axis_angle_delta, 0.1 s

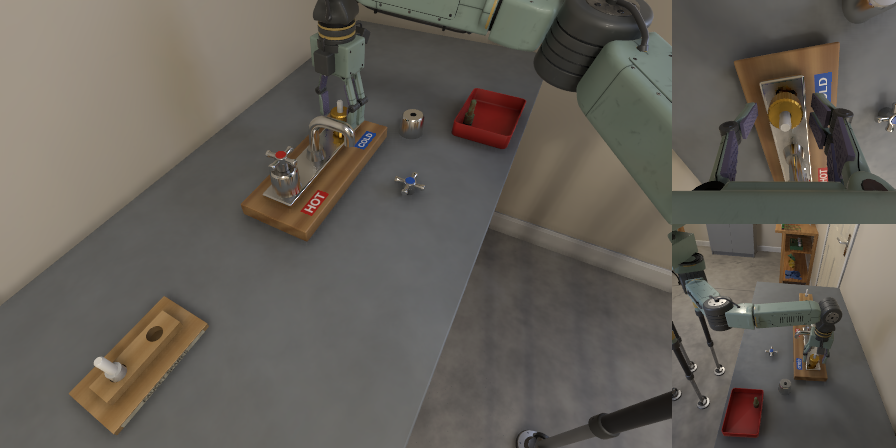R 827 -216 838, 0 0 -100, -100 4 0, 67. Base. Camera 445 286 1243, 40 -50 -77, -80 -60 -3

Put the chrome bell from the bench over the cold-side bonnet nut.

position: 0.0 0.0 0.8
base: 0.0 0.0 0.0
